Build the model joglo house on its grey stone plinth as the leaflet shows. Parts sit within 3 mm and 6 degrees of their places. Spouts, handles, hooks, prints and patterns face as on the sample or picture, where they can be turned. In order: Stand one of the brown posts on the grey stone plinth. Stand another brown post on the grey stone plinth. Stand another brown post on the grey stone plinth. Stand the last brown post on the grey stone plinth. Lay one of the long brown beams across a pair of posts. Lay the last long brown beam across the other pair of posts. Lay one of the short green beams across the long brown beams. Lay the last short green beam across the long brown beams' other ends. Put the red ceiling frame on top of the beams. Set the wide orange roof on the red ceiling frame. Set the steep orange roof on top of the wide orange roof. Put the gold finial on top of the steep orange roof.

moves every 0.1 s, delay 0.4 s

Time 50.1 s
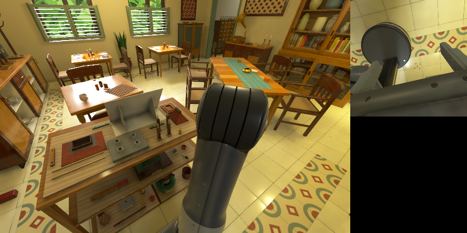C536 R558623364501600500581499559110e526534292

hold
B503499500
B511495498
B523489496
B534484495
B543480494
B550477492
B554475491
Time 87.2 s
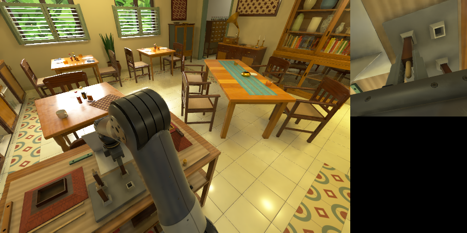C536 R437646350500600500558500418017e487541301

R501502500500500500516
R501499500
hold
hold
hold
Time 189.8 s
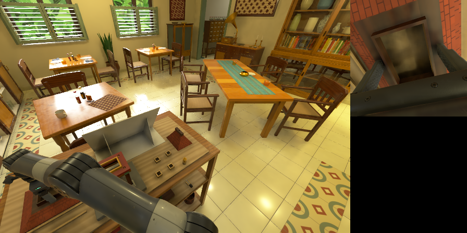C536 R360668328500600501441499581099e438588300

R502499500500500500460
R502499500500500500460
R501499500500500500490
R501499500500500500490
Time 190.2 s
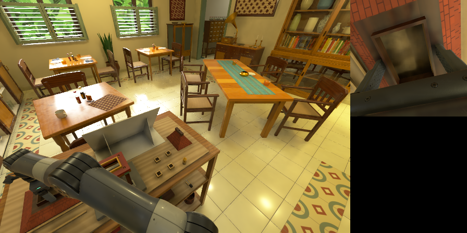C536 R360668328499600501441499581089e438588300

R501499499500500500490
hold
hold
hold
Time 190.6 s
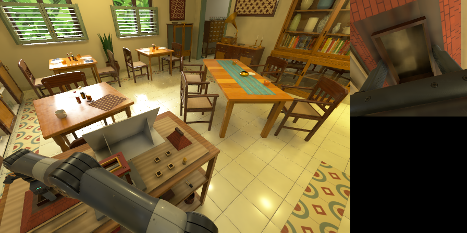C536 R360668328499600501441499581081e438589300

hold
R502493500
R501485499
R501474492
R500465483
R501459475
R503456471
R511453473
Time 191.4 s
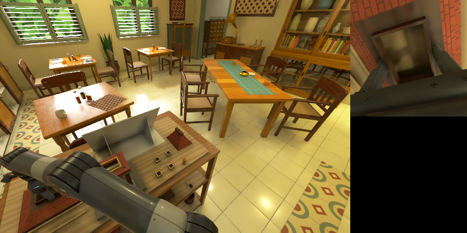C536 R360664327500600501441499581081e438587299

R520452480
R528453488
R533455494
R538457500
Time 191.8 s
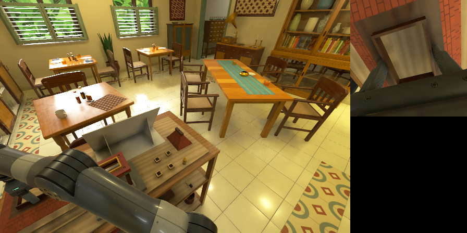C536 R361646316499600501441499581081e441578294

R541460505
R545466509
R547472512
R549480516
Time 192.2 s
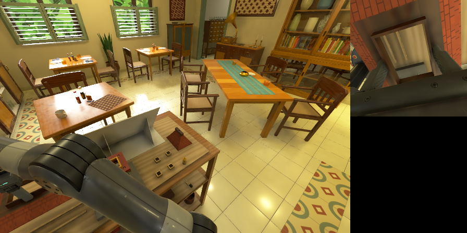C536 R373627311499600501441499581081e452561289

R550487519
R550495522
R549501525
R550506526
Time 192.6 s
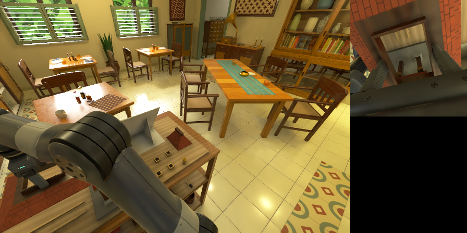C536 R392613316499600501441499581081e470546287

R548509525
R542512523
R534514518
R521513511
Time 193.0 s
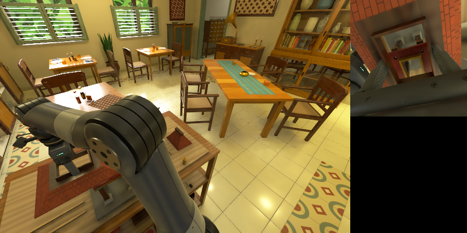C536 R414612326499600501441499581081e486538287

R509509505
R503505501
R501501500
R501499500
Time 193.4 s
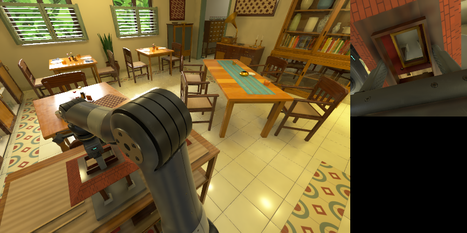C536 R431618334499600501441499581081e496535286

hold
R501500500
R501505501
R501510501
R501514501
R501515500
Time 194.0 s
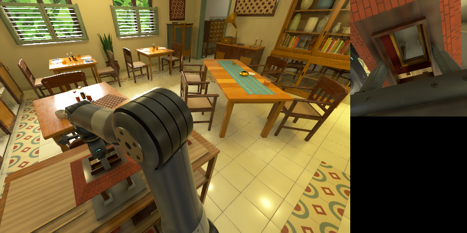C536 R432620335500600501441499581081e496535287

R501512500
R501508500
R501507500
R501507500
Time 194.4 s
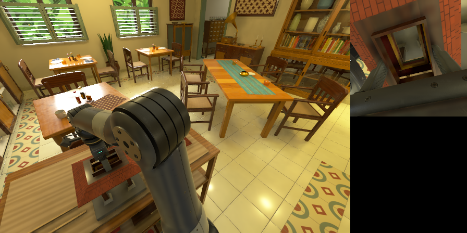C536 R432625336500600501441499581081e495535288

R501507500
R501507500
R501504500
hold
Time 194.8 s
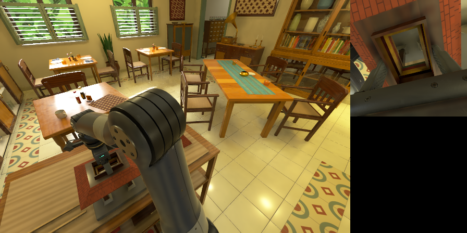C536 R432629336500600501441499581081e493536289

hold
hold
hold
R501500500
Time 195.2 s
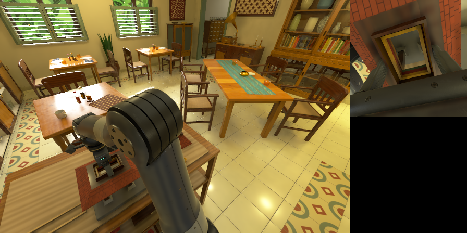C536 R432632336500600501441499581081e492536290

hold
hold
R501500500500501500515
hold
R501500500500500500500
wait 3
R500492500500500500460
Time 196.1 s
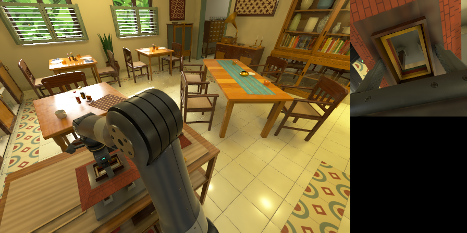C536 R432633336500600501441499581096e492536290

R502485501500501500460
R511482507500504500460
R522483514500508500460
R533489522500512500460
R541496527500516500500
R543499529500518500500
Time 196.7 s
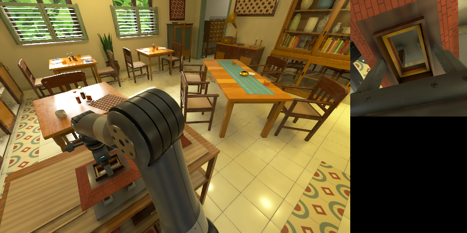C536 R432629336500600501442499581086e493536289

R542501528500519500500
R540502527500519500500
R538503527500519500500
R535504527500519499500
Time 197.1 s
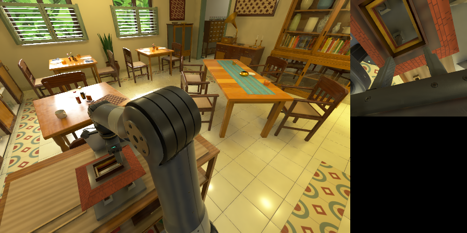C536 R445625345500600501457499590050e500534288

R533504526500519499500
R531505527500518500500
R530506528501519500500
R528507529501519499500
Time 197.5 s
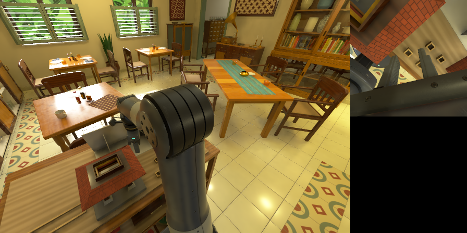C536 R463626357499600500485500599037e505534291

R527508530500519499500
R526508531500519500500
R526509532500519500500
R525510533500519500500
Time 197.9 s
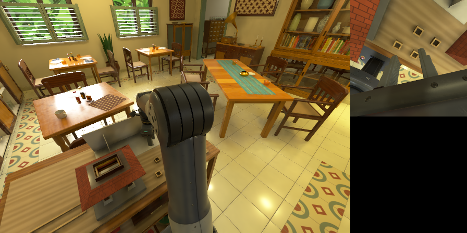C536 R477628369499600500514500599037e506536297

R524511534500518499500
R524512536501518499500
R525514539501519500500
R525515541500519500500
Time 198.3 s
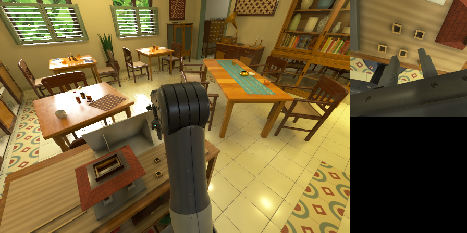C536 R489632383500600500542500591037e508539308

R526516543500518500500
R524517538501515500500
R520518531501512500500
R512514518500507500500
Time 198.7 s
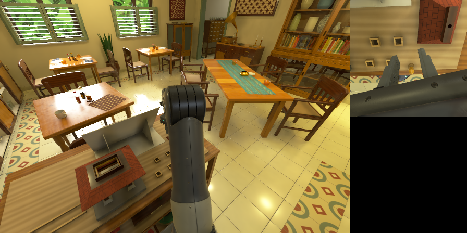C536 R500637399500600500566500575037e510547321

R505509507
R501504501
R500500500501500499500
R500499499
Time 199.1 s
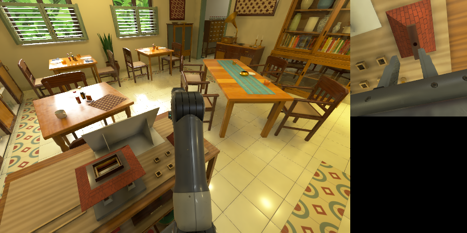C536 R510645416500600500582501557037e514559336

hold
hold
hold
hold
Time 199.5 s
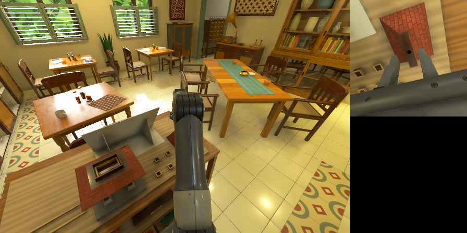C536 R511648418500600500584500555037e514561338

R499499498
hold
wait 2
R501505498
R502511498
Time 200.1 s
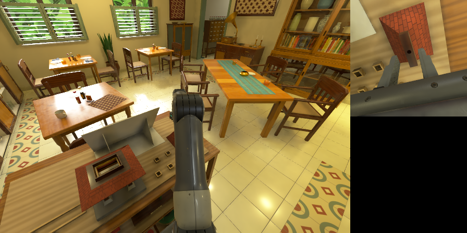C536 R511648418500600500584500555037e514561338

R502516498
R501517499
R500515499
R500510499
